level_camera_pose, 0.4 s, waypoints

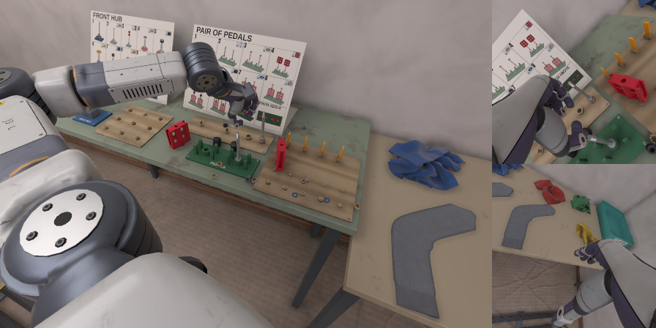R 574 280 -151, 0 100 0, 74 0 68, 96, tips 15 -12 123, 21 106 124, 4 106 125, -13 107 122, -28 104 102. L -4 398 549, 4 100 5, -62 6 -78, 13, tips 17 -27 107, 18 -66 108, 6 -44 74, -10 -40 66, -21 -39 59. Base. Head 47 46. Camera 535, 0 72 70, 100 0 0
R644570212500600500574500568096t500500500i500500500m500500500r500500500l500500500 L499599387504600505438506422013t500500500i500500500m500500500r500500500l500500500 B500500500 E500500

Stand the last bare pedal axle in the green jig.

R644570213 L513599406506600507438509422013i501501500l501500499
